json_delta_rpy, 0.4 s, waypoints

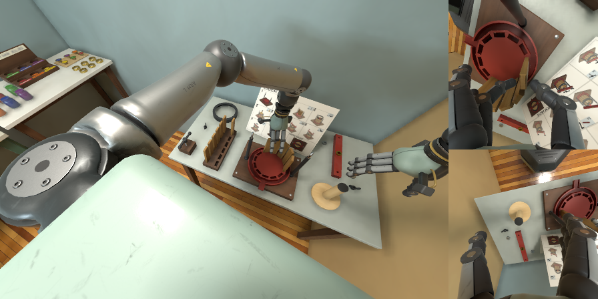R 497 -275 370, -1 0 -100, 0 100 0, 126, tips 0 -75 145, 23 74 147, 0 74 147, -23 74 147. L 625 67 194, -8 -5 -100, 84 53 -10, 23, tips 0 21 144, 23 -89 140, 0 -20 146, -23 -87 140. Base. Camera 116 35 798, 45 28 -85, 52 -85 0

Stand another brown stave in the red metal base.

{"right": {"position": {"x": -0.4, "y": -0.2, "z": 0.0}, "index": {"index_x": 0.0, "index_y": -0.1, "index_z": 0.0}, "middle": {"middle_x": 0.0, "middle_y": -0.1, "middle_z": 0.0}, "ring": {"ring_x": 0.0, "ring_y": -0.1, "ring_z": 0.0}}, "left": {"position": {"x": 8.6, "y": 14.6, "z": 68.0}, "rotation": {"roll": 0.4, "pitch": -0.3, "yaw": -27.0}, "grip": 0.21, "thumb": {"thumb_x": 0.0, "thumb_y": 2.3, "thumb_z": 0.0}, "index": {"index_x": 0.0, "index_y": -13.3, "index_z": -9.5}, "middle": {"middle_x": 0.0, "middle_y": -1.4, "middle_z": 0.1}, "ring": {"ring_x": 0.0, "ring_y": -14.9, "ring_z": -10.7}}}
